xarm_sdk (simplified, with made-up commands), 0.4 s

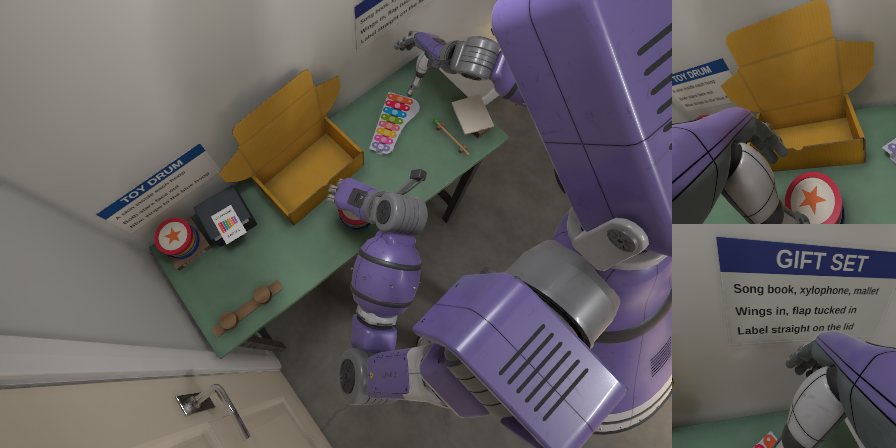R 563 -230 173, 35 36 -86, 82 -57 9, 96, tips 15 -15 121, 21 109 122, 4 109 124, -12 110 120. L 407 74 168, 11 -21 -97, -94 -34 -4, 67, tips 15 -6 124, 21 -88 125, 5 -88 126, -13 -88 121. Base. Camera 141 299 1065, 28 -15 -95, -69 -72 -8
right.set_servo_cartesian([562.8, -230.5, 172.8, 174.0, -29.6, 58.2])
right.set_gripper_position(850)
right.move_thumb(15.4, -15.2, 121.3)
right.move_index(20.9, 108.8, 122.4)
right.move_middle(4.1, 109.5, 123.8)
right.move_ring(-12.5, 110.4, 120.0)
left.set_servo_cartesian([406.7, 74.3, 168.2, -177.9, -13.7, -70.7])
left.set_gripper_position(592)
left.move_thumb(14.9, -5.8, 124.0)
left.move_index(21.2, -87.6, 125.4)
left.move_middle(4.5, -87.7, 125.8)
left.move_ring(-12.8, -87.6, 121.3)
base.move(0.0, 0.0, 0.0)

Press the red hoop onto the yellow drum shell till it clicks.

right.set_servo_cartesian([563.0, -230.7, 172.5, 174.0, -29.5, 58.1])
right.move_thumb(15.4, -15.7, 121.1)
right.move_index(20.9, 109.0, 122.3)
right.move_middle(4.1, 109.7, 123.7)
right.move_ring(-12.3, 109.5, 120.1)
left.set_servo_cartesian([398.7, 77.0, 181.3, -178.4, -15.1, -70.5])
left.move_thumb(14.7, -5.8, 124.0)
left.move_index(21.2, -87.1, 125.4)
left.move_middle(4.5, -87.5, 125.8)
left.move_ring(-12.8, -87.7, 121.3)
base.move(-0.1, 0.1, 0.0)
